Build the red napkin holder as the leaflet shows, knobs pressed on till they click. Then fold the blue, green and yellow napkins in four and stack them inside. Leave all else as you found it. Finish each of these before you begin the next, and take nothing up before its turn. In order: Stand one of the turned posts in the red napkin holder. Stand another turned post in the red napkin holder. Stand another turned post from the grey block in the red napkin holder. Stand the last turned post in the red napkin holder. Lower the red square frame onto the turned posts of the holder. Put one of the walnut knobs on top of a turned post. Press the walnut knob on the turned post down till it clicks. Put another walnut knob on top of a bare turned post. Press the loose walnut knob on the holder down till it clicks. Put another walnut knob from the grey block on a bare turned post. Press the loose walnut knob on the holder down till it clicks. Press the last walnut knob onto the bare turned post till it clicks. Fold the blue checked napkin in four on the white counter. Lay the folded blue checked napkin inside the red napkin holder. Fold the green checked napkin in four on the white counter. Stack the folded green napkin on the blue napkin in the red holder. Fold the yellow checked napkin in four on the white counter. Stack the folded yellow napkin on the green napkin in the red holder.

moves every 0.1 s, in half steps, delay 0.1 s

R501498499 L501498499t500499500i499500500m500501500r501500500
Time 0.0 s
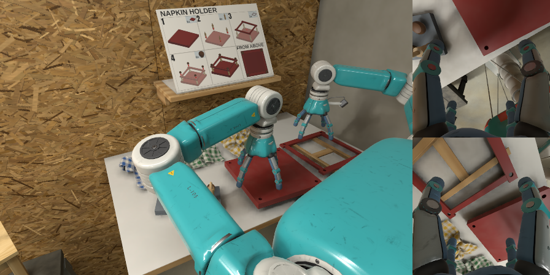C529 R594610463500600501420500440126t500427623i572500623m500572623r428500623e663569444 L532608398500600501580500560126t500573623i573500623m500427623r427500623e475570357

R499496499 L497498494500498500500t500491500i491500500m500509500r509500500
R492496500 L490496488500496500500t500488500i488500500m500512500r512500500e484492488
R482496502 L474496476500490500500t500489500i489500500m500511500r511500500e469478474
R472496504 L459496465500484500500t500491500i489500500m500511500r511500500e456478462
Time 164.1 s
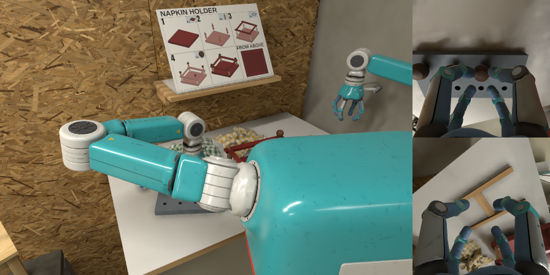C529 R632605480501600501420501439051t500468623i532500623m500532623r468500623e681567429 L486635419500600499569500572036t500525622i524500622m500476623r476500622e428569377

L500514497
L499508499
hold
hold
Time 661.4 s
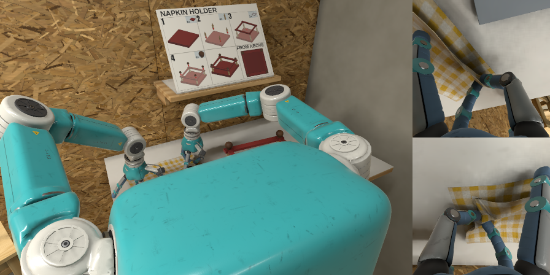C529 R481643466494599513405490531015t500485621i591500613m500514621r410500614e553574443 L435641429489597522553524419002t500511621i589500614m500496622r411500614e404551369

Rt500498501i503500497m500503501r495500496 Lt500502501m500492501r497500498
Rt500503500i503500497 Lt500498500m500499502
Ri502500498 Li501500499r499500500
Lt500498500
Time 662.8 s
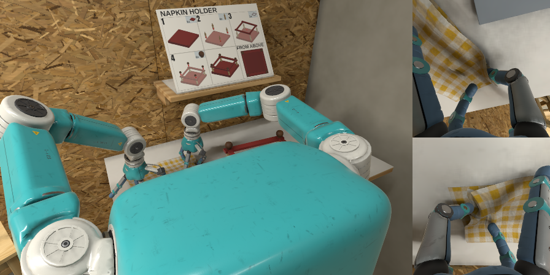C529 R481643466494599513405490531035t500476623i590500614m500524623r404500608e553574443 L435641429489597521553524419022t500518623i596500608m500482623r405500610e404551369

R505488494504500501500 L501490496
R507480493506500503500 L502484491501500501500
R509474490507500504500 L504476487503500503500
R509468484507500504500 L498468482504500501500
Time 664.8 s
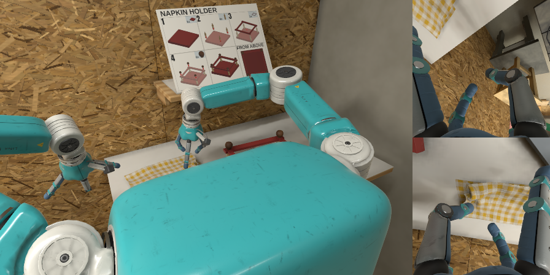C529 R480621454489597523401486510035t500476623i590500614m500524623r404500608e558560442 L409609395482591538554541427022t500518623i596500608m500482623r405500610e382534319

hold
hold
hold
R497498497500496500500t500492500m500508500
R488500495501490499500t500489500m500511500
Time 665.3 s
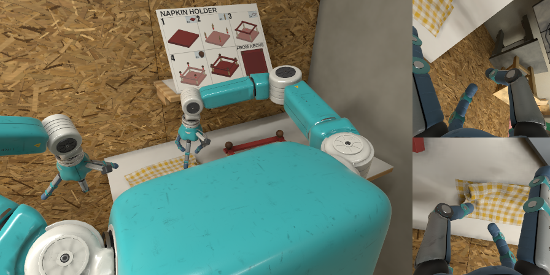C529 R480621454489597523401487509036t500475623i590500614m500525623r404500608e558560441 L409608395482591538554541427022t500518623i596500608m500482623r405500610e382535317

R477504492501482496500
R467506491501476496500t500495500
R461508489503474494500
R461510489503472494500e457508490
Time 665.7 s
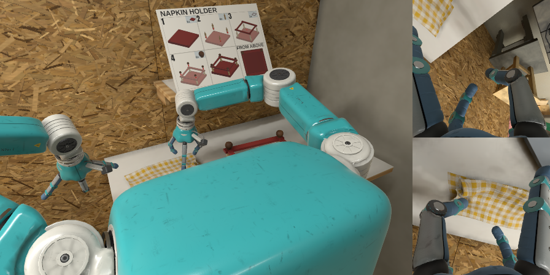C529 R473623452489597522401490493056t500465623i590500614m500534623r404500608e551562440 L409609395482591538554541427022t500518623i596500608m500482623r405500610e382535317

R463512490501470493500e459508489
R463514493500470492500e463510487
R466516496498472493500 Le503494500
R469518498498472493500
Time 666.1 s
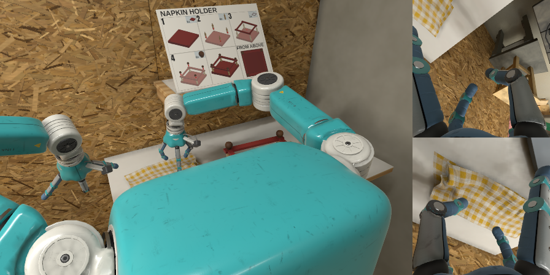C529 R466626451490597520404495473056t500465623i590500614m500535623r404500608e544563438 L409609395482591538554541427022t500518623i596500608m500482623r405500610e382535318

R470522500497472492500
R470526503495474493500
R475528507494478495500
R482530508494484495500
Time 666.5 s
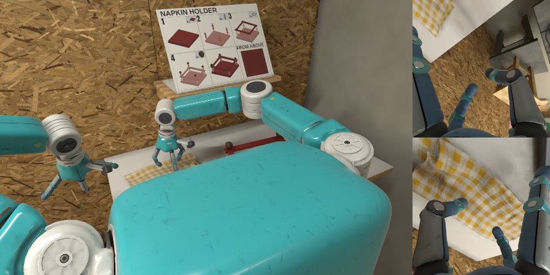C529 R459632451492599515411500455056t500465623i590500614m500535623r404500608e536568436 L408609395482591538554541427022t500518623i596500608m500482623r405500610e382534318

R489526506494490495500
R493518505
hold
R501500499500500500500
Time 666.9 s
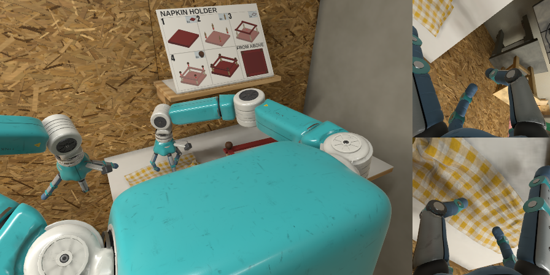C529 R457637453494599511414501449056t500465623i590500614m500535623r404500608e531574433 L409609395482591538554541427022t500518623i596500608m500482623r405500610e382534318

hold
hold
R499500501499502499500
R496506502496502499500
R493512502493504496500
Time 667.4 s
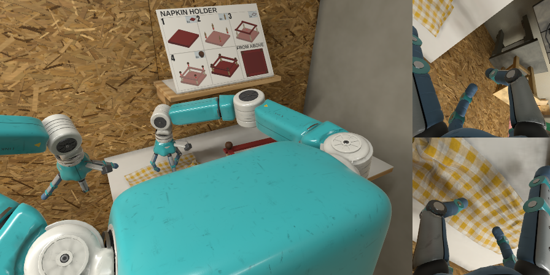C529 R457638453495599510414501450056t500465623i590500614m500535623r404500608e530575433 L409609395482591538554541427022t500518623i596500608m500482623r405500610e382534318

R493516505491504495500
R493516505491504495500
R496514504493502496500
R499510501494500497500
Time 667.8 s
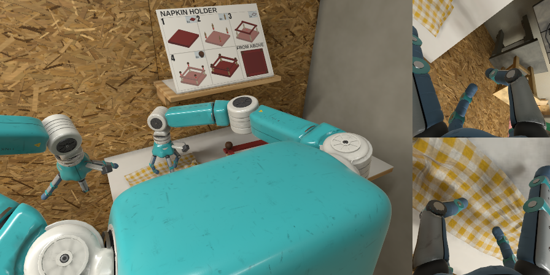C529 R456642454498600504412501452056t500465623i590500614m500535623r404500608e525578430 L409609395482591538554541427022t500518623i596500608m500482623r405500610e382534318

R500506500496500499500
hold
hold
hold
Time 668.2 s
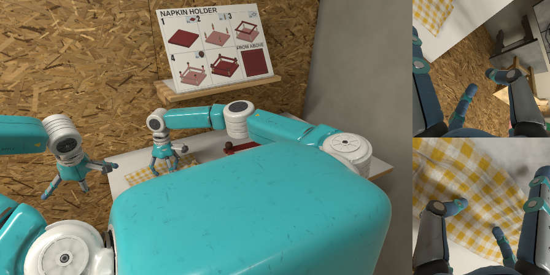C529 R455644454500600501412500452056t500465623i590500614m500535623r404500608e523581428 L409609395482591538554541427022t500518623i596500608m500482623r405500610e382534318

R501498499
R501502499
R500506500
R500506500
R501504499
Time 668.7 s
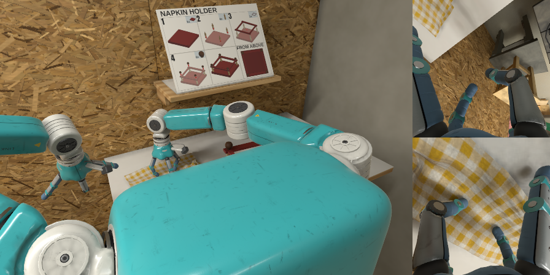C529 R455645454500600501412500452056t500465623i590500614m500535623r404500608e523581428 L409609395482591538554541427022t500518623i596500608m500482623r405500610e382534318

R501506499
hold
hold
Rt500505500i507500494m500495500
hold
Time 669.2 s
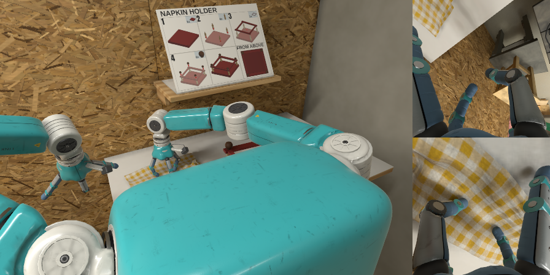C529 R455645454500600501412500452056t500465623i590500614m500535623r404500608e523582428 L409608395482591538554541427022t500518623i596500608m500482623r405500610e382534318

Ri506500495
Rt500505500m500496500
Rt500505500m500496500
Rm500496500
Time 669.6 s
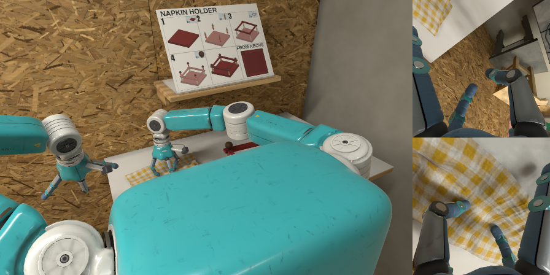C529 R455645454500600501412500452046t500471623i595500609m500530623r404500608e522582427 L409609395482591538554541427022t500518623i596500608m500482623r405500610e382534318

Rt500504500m500496500
Rt500504500m500496500
R501506496
Rt500504501m500496501
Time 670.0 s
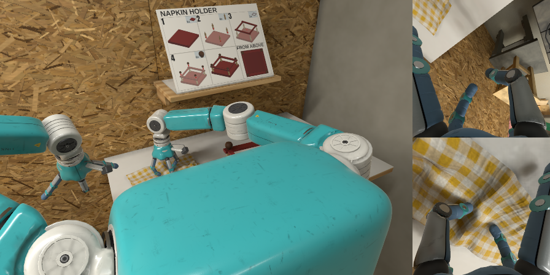C529 R455645454500600501412500452037t500476623i596500609m500527623r404500608e523582428 L409608395482591538554541427022t500518623i596500608m500482623r405500610e382534318

Rt500503501
Rt500503501m500496501
Rt500504500m500495500
Rt500505500m500495500
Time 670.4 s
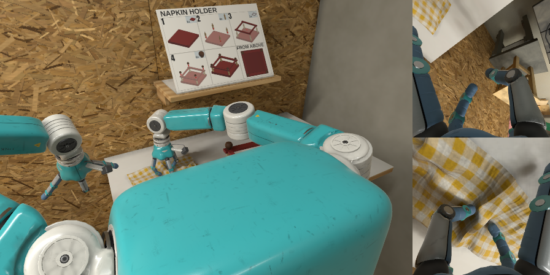C529 R455645454499600501412500452031t500480623i596500609m500524623r404500608e523582428 L409608395482591538554541427022t500518623i596500608m500482623r405500610e382534318

R501506499m500495500
Rt500504501m500496501
Rt500503501m500496501
Rt500504501m500496501
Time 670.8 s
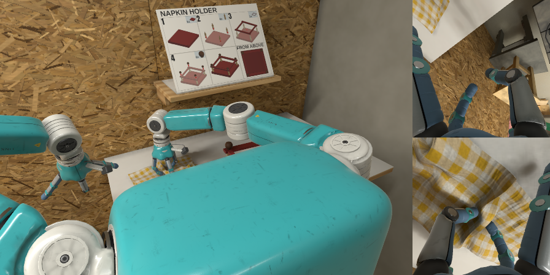C529 R455645454499600501412500452019t500485623i596500609m500518623r404500608e523582428 L409608395482591538554541427022t500518623i596500608m500482623r405500610e382534318

Rt500504500m500495500
Rt500505500m500495500
Rt500505500m500495500
Rt500504500m500495500
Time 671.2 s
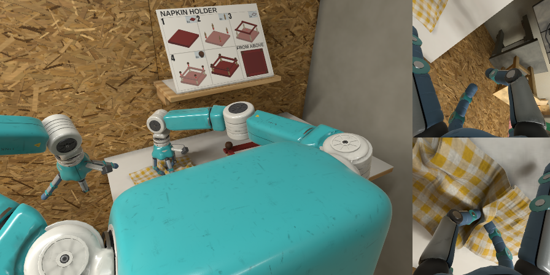C529 R455645454499600501412500452010t500490623i596500609m500513623r404500608e523582428 L409608395482591538554541427022t500518623i596500608m500482623r405500610e382534318

Rt500504500m500495500
Rt500505500m500499500
Rt500515490i499500501m500479486r501500501
Rt500528476i497500503m500462464r504500503
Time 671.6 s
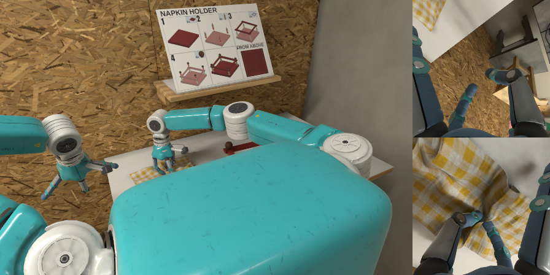C529 R455645454499600501412500452003t500495624i596500609m500511624r404500608e523582428 L409608394482591538554541427022t500518623i596500608m500482623r405500610e382534318

Rt500535462i494500505m500455443r506500505
Rt500534464i493500505m500456446r506500505
R501506496i494500505m500457448r505500504
Rt500533465i495500504r505500504
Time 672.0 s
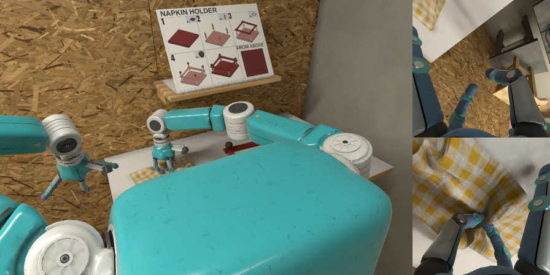C529 R455645454499600501412500452000t500497622i590500614m500509621r409500613e523582428 L409608395482591538554541427022t500518623i596500608m500482623r405500610e382534318

Ri494500504r506500504
Ri495500503r506500504
Ri497500502r504500502
Ri496500502r504500502
